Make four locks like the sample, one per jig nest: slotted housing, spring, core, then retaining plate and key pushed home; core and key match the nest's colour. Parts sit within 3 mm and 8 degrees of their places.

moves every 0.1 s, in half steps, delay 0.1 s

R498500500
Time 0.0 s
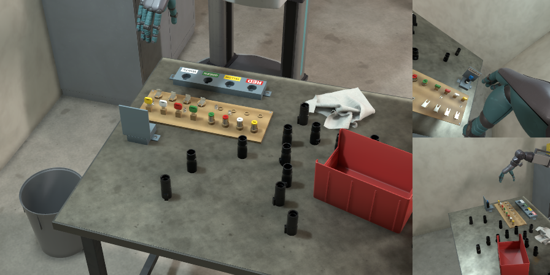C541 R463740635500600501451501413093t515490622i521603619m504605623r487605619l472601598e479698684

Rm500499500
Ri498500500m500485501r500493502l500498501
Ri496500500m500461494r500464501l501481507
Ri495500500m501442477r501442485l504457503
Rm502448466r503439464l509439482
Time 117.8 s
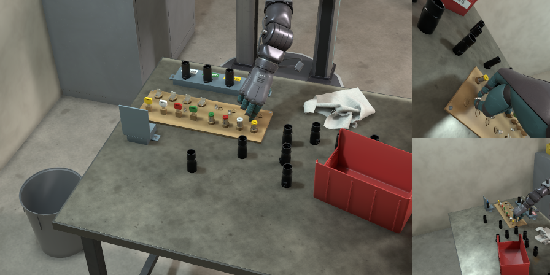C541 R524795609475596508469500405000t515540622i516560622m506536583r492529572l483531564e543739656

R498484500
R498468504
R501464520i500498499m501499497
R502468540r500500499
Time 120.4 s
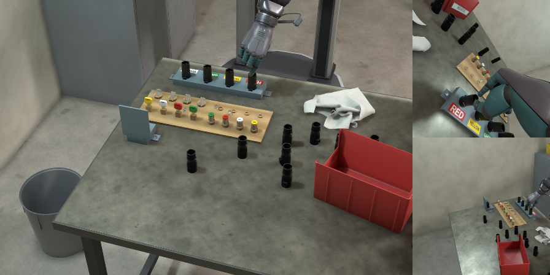C541 R525779643475597508469500405000t516535623i516564623m506534582r491530573l482531565e545724690

Ri500499500m500502504r500501504l500501502
Rm500502503l500501502
Rr500500502l501501504
Rr500500502
Rm500500501r500500501
hold
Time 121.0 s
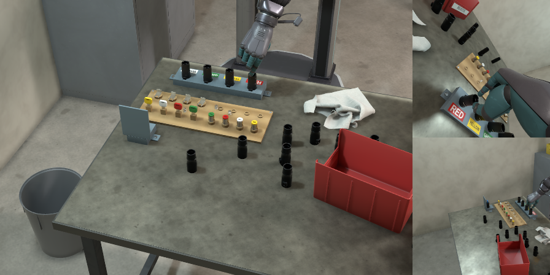C541 R525779643475597508469500405003t515532622i516563622m506536586r491531578l482533570e545724690

R498496498t499499499i499501500l500500501
R493484490500494500500t499497499i499503500
R485472479500486500500
R474480465500476500500t500498500
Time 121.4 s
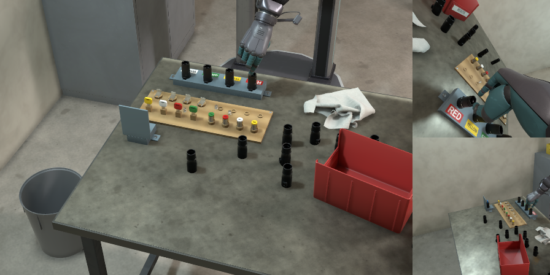C541 R524776641475596507474500403006t515530622i515565623m506536587r491531578l482532570e543722689

R468496456500466500500
R465516452500462500500
R464530454500462500500
R464536454500464498500
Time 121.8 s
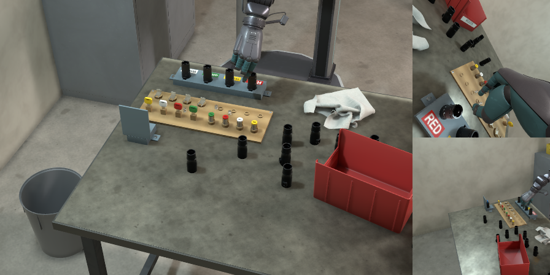C541 R518779631473596501500501400007t515529622i515566623m506536587r491531578l482532570e531724682

R466538454498464498500
R466540454498462500500
R466540456500464500500
R470536461500470498500
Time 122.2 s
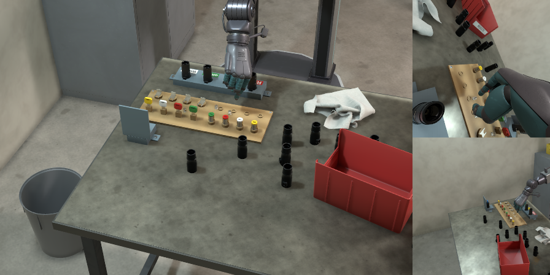C541 R511787620474596494527501404007t515529622i515566623m506536587r491531578l482532570e518731672

R476528471498478498500
R487516485498488500500
R496506496500496500500
hold
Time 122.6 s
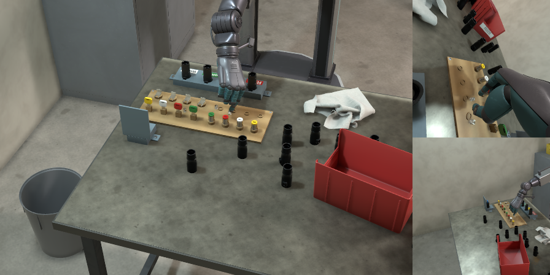C541 R508791616476597491537500407007t515529622i515566623m506536587r491531578l482532570e513735668

hold
R500510500
R500520498
R498522498
R498518500
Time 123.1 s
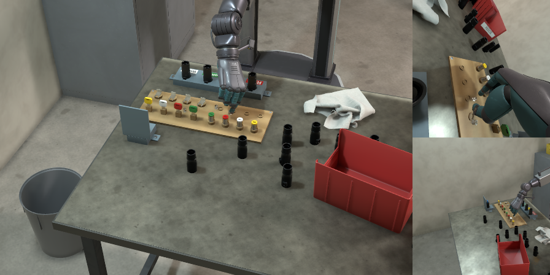C541 R508794616476597491537500407007t515529622i515566623m506536587r491531578l482532570e513738668

hold
hold
hold
Rt500504500i500496499
Rt500505500i501495499
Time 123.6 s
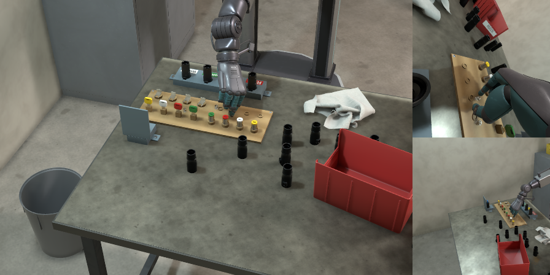C541 R508795616476597491537500407006t515530622i515565623m506536587r491531578l482532570e513739668

Rt500505500i500497500
Rt500504500i500502500
Rt500504500
Ri500499500
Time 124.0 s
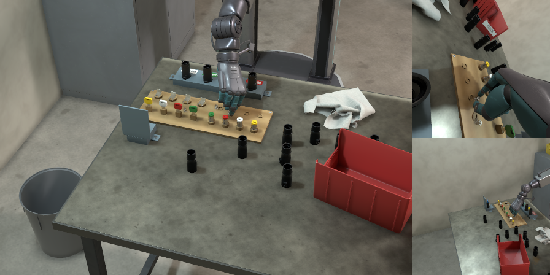C541 R508795616476597491537500407000t515536622i516564622m506536587r491531578l482532570e513739668

Rt500504500i501496499
Rt500504500i501495499
Rt500504500
Rt500500499i499507501
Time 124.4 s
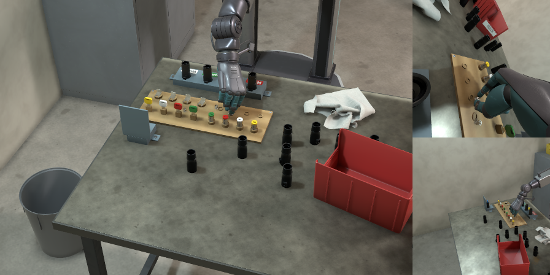C541 R508795616476597491537500407000t515539622i516560622m506536587r491531578l482532570e513739668

Rt500504498i499502501m500499498r500499498l501500499
Rt501506498i499500500m500498496r500499496l501499496
Ri500497499m500498496
Rt500498501i500502500m500500501r500500501l500500502
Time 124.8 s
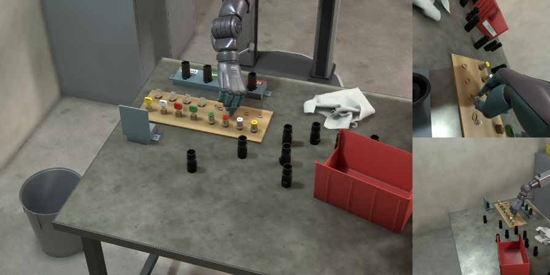C541 R508795616476597491537500407000t516541621i516563622m506536585r491531576l482531567e513739668

Rt499500500i500499500r500501502
Rt500503498i501496499m500499498r500500498l500500501
Rt500505498m500498496r500499496l501500497
Rm500498496
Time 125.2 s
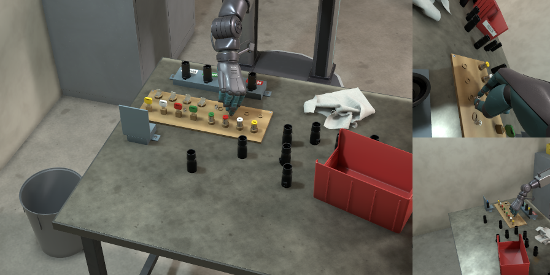C541 R508795616476597491537500407000t516541621i516562622m506536584r491531576l482531568e513739668

Rt500503499i500498500m500498496r500499496l501499496
Rm500498496r500499496l501500497
Ri500498500m500498496r500499496l501500497
Rm501499496r500500496
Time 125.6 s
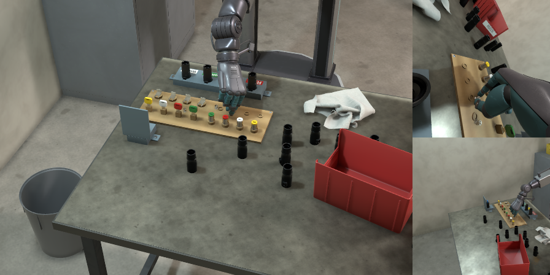C541 R508795616476597491537500407000t516541621i516562622m506534581r492530572l483531563e513739668

Rt499504499i500497499
hold
Rt500504499r500500499l500500501
hold
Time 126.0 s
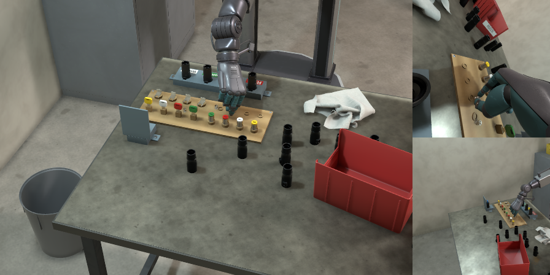C541 R508795616476597491537500407000t516541621i516562622m507534579r492530570l483531562e513739668

hold
hold
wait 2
R498484500
R498468502t499503499i500498500m500500499l501500502
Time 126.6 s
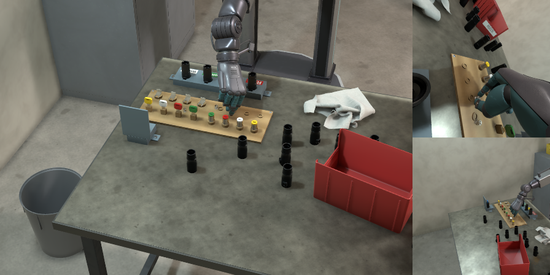C541 R508795616476597491537500407000t516541621i516562622m507534579r492530570l482531562e513738668

R499466518r500500501
R500468538m499500500
R501466558t500502500m500500501l500501502
R500458570
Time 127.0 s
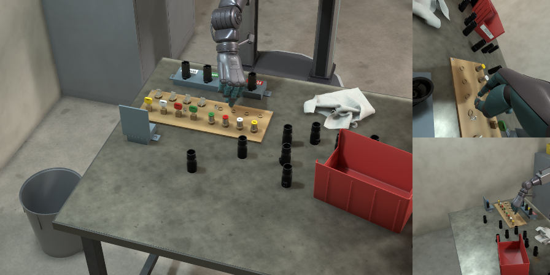C541 R508788622476597491537500407000t515541621i516562622m506534580r492530571l483531564e513731676

R500454576t500503500
R500456578t500504499
R500468580r499500500l501500501
R500482574
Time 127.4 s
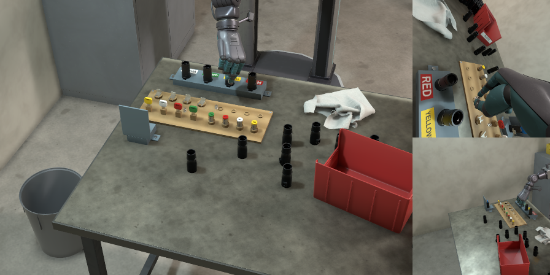C541 R508778638476596490537500407000t515540622i516561622m507535580r492530572l482531564e514723693

R499504554
R497520528
R499516510
hold
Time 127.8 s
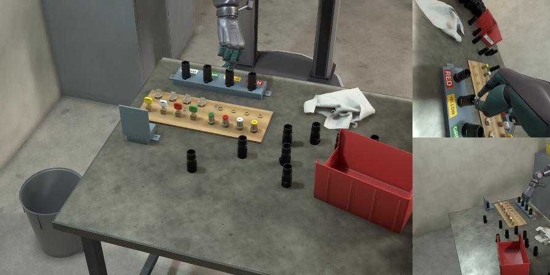C541 R508779649476597490537500407000t516540622i516561622m507535580r491530572l482531565e515724700

hold
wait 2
Rm500500501
Rt500501500i500499500m500500501l500500501
Rt500499500i500501500m500500499l501500500
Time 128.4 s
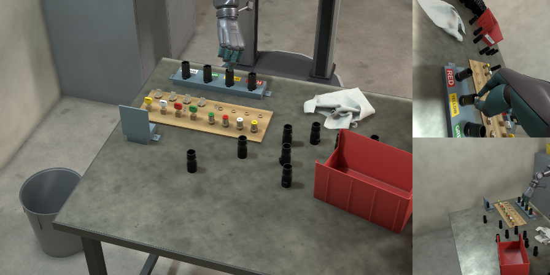C541 R508779649476597491537500407000t516540622i516561622m507535581r491530572l482531565e515724700

Rm500500499l501500500
Rt500499499i500501500l501500500
Rt500499500i500502500
Rt500497500i500503500
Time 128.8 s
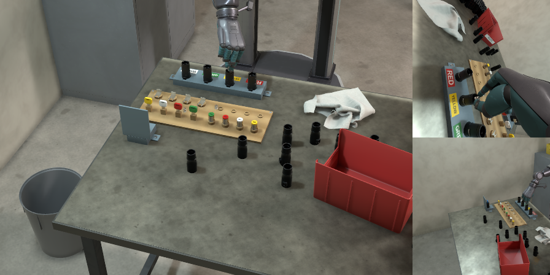C541 R508779649476597491537500407000t516539622i516563622m507535580r491530572l482531565e515724700

Rt500494500m500500502r500500502l500501502
Ri500501500m500501503r500501503
Ri500499500r500501503l500501502
Rm500501503r500501503l500501502
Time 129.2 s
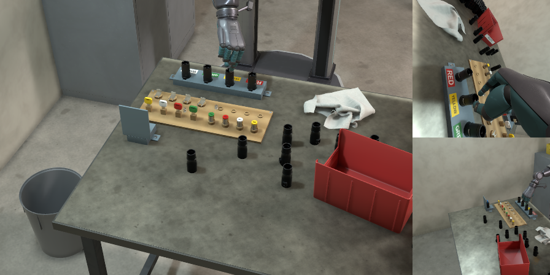C541 R508779649476597491537500407002t516533622i516564622m507536583r491531576l482532567e515724700

Rt500499500l500500504
Ri500499500m500501504
Rr500500501
hold
R498498498t499496500i499503500
R495486488500504500500l501501501
R491474474500512500500t500497500
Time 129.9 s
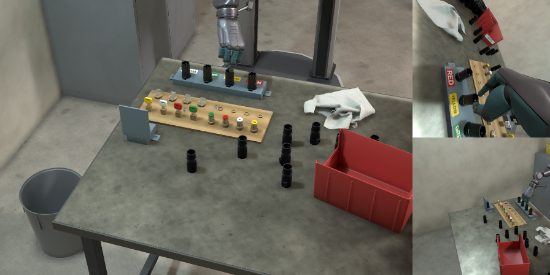C541 R508779648476597491537500407005t515531622i515565622m507537587r491531578l482532570e515723699

R484480457500524500500
R479498445500532500500
R475520437500534500500
R475538437500536500500
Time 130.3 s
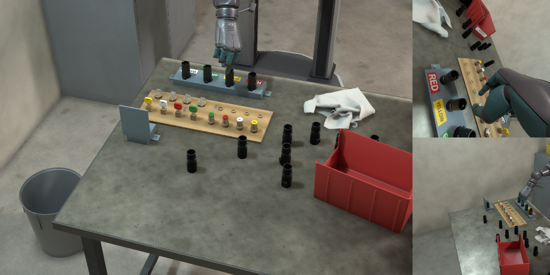C541 R505776639475597496519501402007t515529622i515566622m507537587r491531578l482532570e516723689

R475550437498536500500
R477556441498534500500
R481550451500528502500
R486538463500522502500
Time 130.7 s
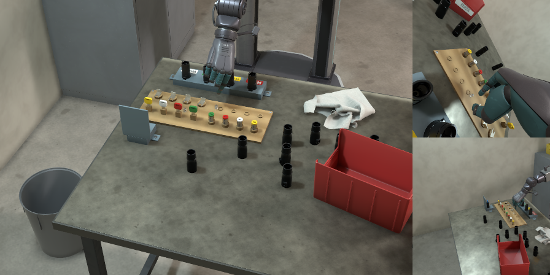C541 R500787626475597502494501400007t515529622i515566622m507537587r491531578l482532570e517732675

R491522480
hold
hold
hold
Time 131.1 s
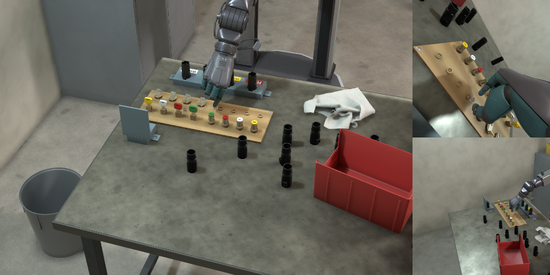C541 R499791623474597504486501401007t515529622i515566622m507537587r491531578l482532570e517735672

R500510500
R500518500
R500522500
R500518500
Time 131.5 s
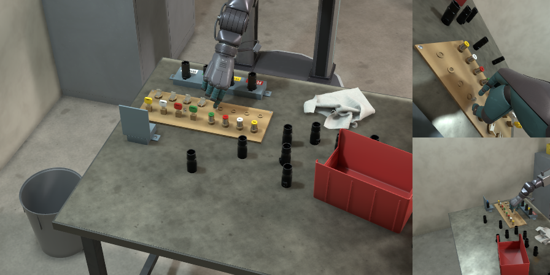C541 R499793623474597504487500401007t515529622i515566622m507537587r491531578l482532570e517737672

R498512500
hold
hold
hold
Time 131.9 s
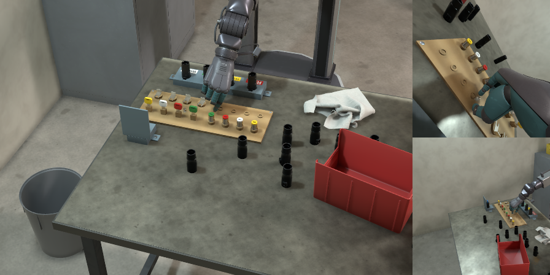C541 R499795623474597504487500401007t515529622i515566622m507537587r491531578l482532570e517739672

Rt500504500i500502501
R500500500t500505500i500501500
Rt500505500i500499500
Rt500505500i500497500
Rt500504500i500499500
Ri500498500
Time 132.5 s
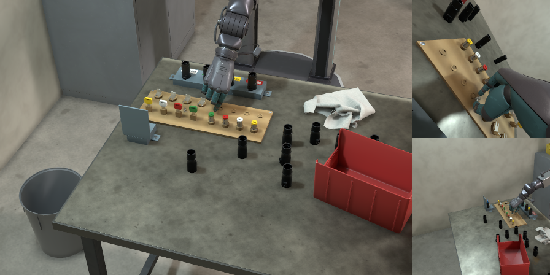C541 R499795623474597504487500401001t515535622i515566623m507537587r491531578l482532570e518739672

Rt500503500i501497500
Rt500503500i501495499
Rt500504500i501495499
Rt499504500
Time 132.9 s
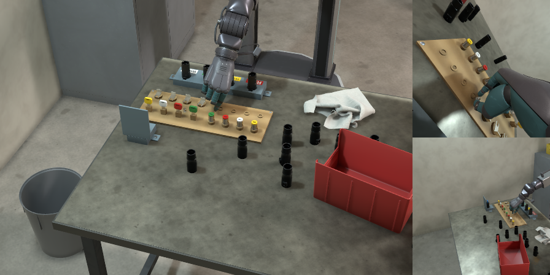C541 R499795623474597504487500401000t516538622i516562622m507537587r491531578l482532570e518739672

Rt499500500i499505501
Rt500504498i499503501m500499499r500500498l500500499
Rt501505497i499500500m500498496r500499496l501499497
Rt500506498i500497500l501499496
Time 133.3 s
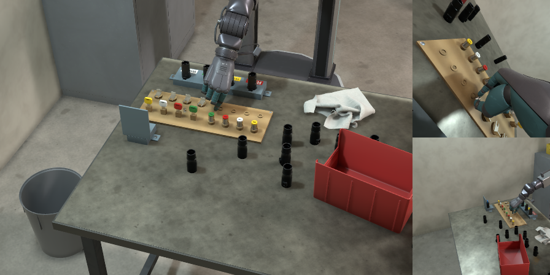C541 R499795623474597504487500401000t515540622i515564623m507537587r491531578l482532570e518739672

Rt499499501i500499500m500500501r500500501l500500502
Rt499499501i500498500m500500501l500501503
Rt500502499i501496499m500499498r500500499l500501501
Rt501504498i501495499m500498496r500499496l501500497
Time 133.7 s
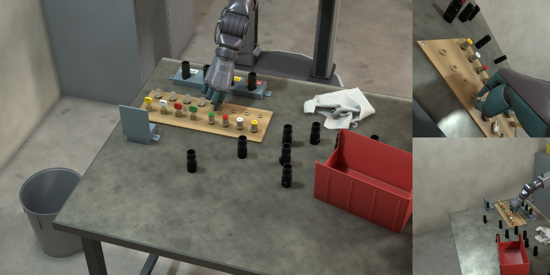C541 R499795623474597504487500401000t515539622i516562622m506537587r491531578l482532570e518739672

Rt500505498m500498496
Rm500498496r500499496l501499497
Rt500504499m500498496r500499496l501500498
Rm500498496l501500498
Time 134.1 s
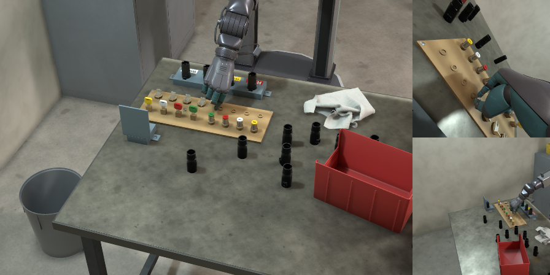C541 R499795623474597504487500401000t515540621i516561622m506535583r492530574l482531566e518739672

Rm500499496r500500497
hold
hold
hold
hold
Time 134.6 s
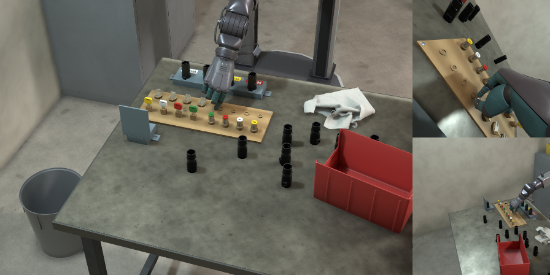C541 R499795623474597504487500401000t515540622i516561622m506534579r492530571l483531564e518739672

hold
R498484500
R498466504
R493460526
R489458551t500503499
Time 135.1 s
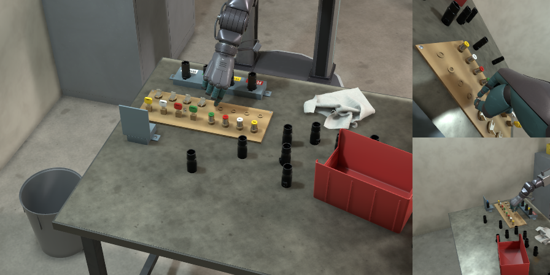C541 R498790625474597504487500401000t515540622i516561622m506534579r492530571l483531564e517734674

R486450573
R482446587t500502499i500498499m500499500l501500501
R481452593r499500500
R481464591i500498500m500500501l501500502
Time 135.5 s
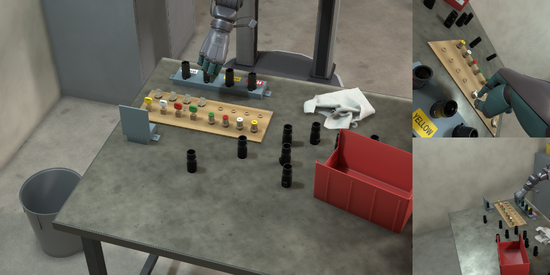C541 R495779643474597503487500401000t515540622i516561622m506534580r492530571l483531564e515724692

R486492571
R488516545
R493518520
hold
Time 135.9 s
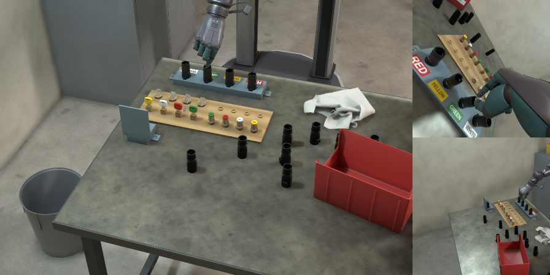C541 R493779654474597503487500401000t515540621i516561622m506534580r491530572l482531565e514724702

Rr501500500
hold
Rt500502500r500500499l500500501
Rt500501500i500499500r499500500
Rt500499500i500501500l500500499
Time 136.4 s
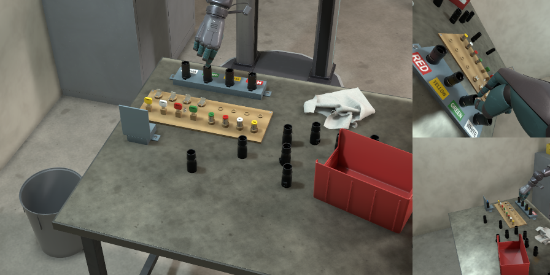C541 R493779654474597504487500401000t515539622i516560622m506534580r492530573l482531565e514724702

hold
Ri500501500
Rt500499499i500502500
Rt500497500i499503501l500500501
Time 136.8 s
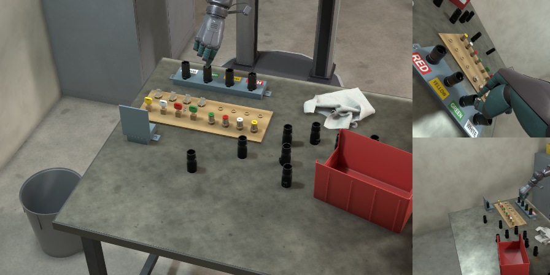C541 R493779654474597504487500401000t515538622i516562622m506534580r491530573l482531564e514724702

Rt500495500m500500502r500500501l500500502
Rt500495500i500501500m500501504r500501503
Rt500496500i500499500m500502505r500501503l500501502
Rr500501503l500501502
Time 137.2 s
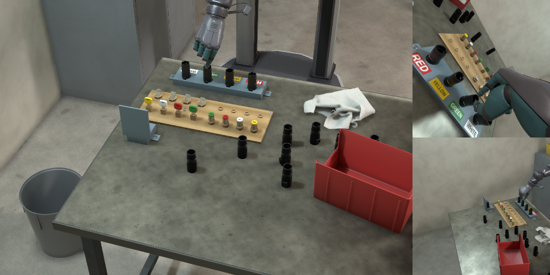C541 R493779654474597504487500401001t515534621i516564622m506535583r491530575l482531566e514724702

Rm500501503l500501505
Rl500501504
hold
hold
R493484488500494500500t500497500i500503500
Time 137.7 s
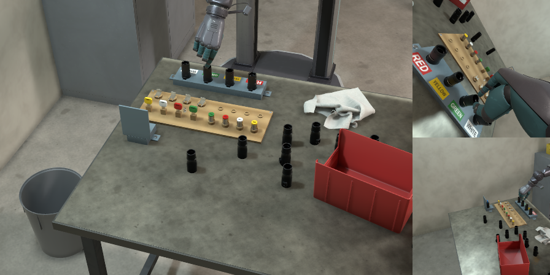C541 R493779654474597504487500401002t515532621i516563622m506536587r491531578l482532570e514724702

R489470477500482500500
R478478461500464500500
R469498446500450498500
R463518438500444498500
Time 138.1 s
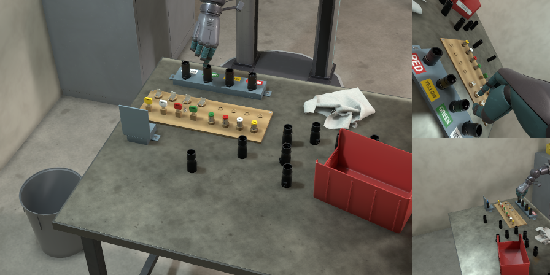C541 R489776646474597498511501401006t515530621i516566622m506536587r491531578l482532570e505721696

R463532436500442500500
R463540438498442500500
R463540438498442498500
R461540438500440498500
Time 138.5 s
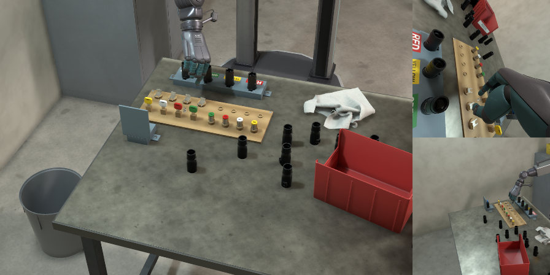C541 R481783632478597487552501414006t515529621i516566622m506536587r491531578l482532570e486728681

R465538440500444498500
R471534449500456498500
R478528465500468500500
R487516483500482500500
